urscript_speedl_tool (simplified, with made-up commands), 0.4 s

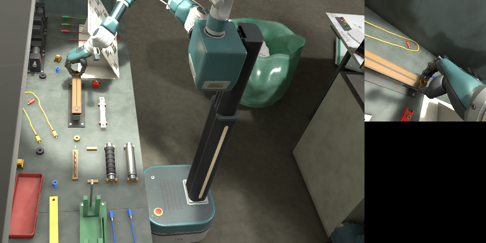R -235 1294 1459, 0 100 1, -100 0 -6, 18, tips 16 29 125, 24 61 126, 6 61 125, -10 43 56, -22 42 51. Base. Camera 1389, 13 72 69, 98 -18 0

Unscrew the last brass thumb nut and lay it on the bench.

speedl(in_tool([0.000, 0.001, -0.002, 0.00, 0.00, 0.00]), a=5)
rq_move(212)
set_thumb([-0.001, -0.050, 0.014])
set_index([0.003, 0.023, 0.009])
set_middle([0.000, 0.015, 0.006])
set_ring([0.000, 0.000, 0.000])
set_little([0.000, 0.000, 0.000])
set_base([0.000, 0.000, 0.000])
